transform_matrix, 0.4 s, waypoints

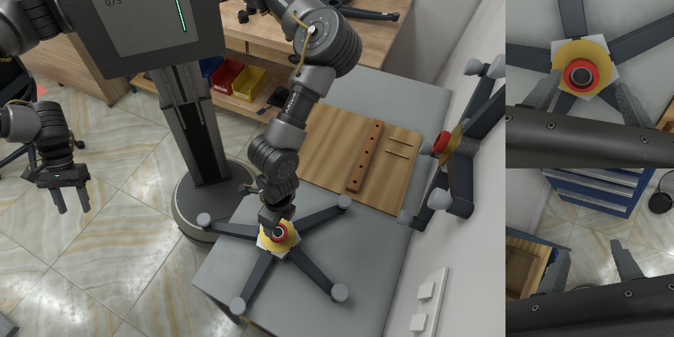R 413 -334 173, 55 -13 -82, -23 -97 0, 56. L 576 190 106, 0 0 -100, -67 74 -1, 76. Camera 896 90 884, -54 9 -83, 25 97 -7
right matrix: 0.802 -0.226 0.553 0.413 -0.187 -0.974 -0.127 -0.334 0.567 -0.002 -0.823 0.173; gripper: 0.056
left matrix: -0.738 -0.675 0.004 0.576 -0.675 0.738 -0.004 0.190 -0.001 -0.006 -1.000 0.106; gripper: 0.076

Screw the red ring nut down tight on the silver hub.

right matrix: 0.801 -0.226 0.554 0.412 -0.187 -0.974 -0.127 -0.333 0.568 -0.002 -0.823 0.173
left matrix: -0.738 -0.675 -0.002 0.526 -0.675 0.738 0.001 0.197 0.001 0.002 -1.000 0.151
